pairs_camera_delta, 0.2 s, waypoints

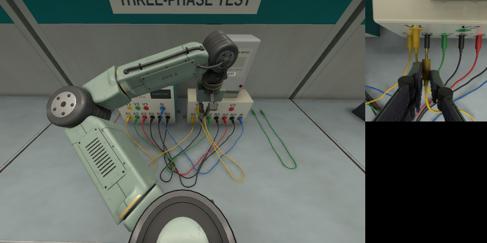R 90 -37 502, 1 53 85, 100 0 -1, 11. Base. Head 0 46. Camera 488, 0 -70 -72

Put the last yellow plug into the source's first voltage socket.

position x=-102 y=+0 z=-2 rotation rx=-0.1 ry=-0.6 rz=-0.4 grip=-11 | base forward=+0 left=+0 turn_left=+0.0
